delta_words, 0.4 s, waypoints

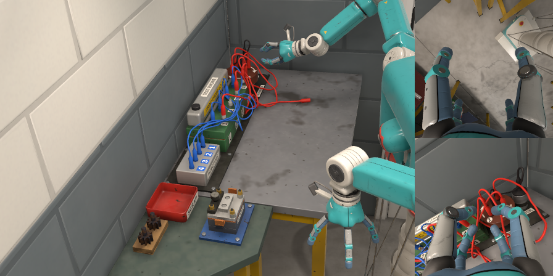R 149 890 1900, -85 31 43, 41 90 16, 39, tips 0 -26 123, 26 0 123, 0 26 123, -26 0 123. L 235 897 889, 1 100 0, 4 0 100, 126, tips 0 73 123, 73 0 123, 0 -73 123, -73 0 123. Base. Camera 1881, -5 55 83, 100 9 0

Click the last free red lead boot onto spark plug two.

R right 25 down 5 near 10 tipnear 32 cw 13 tipleft 7 open 1t500498500i501500500m500500500r500500500 L up 1 near 1 tipaway 0 B500500500
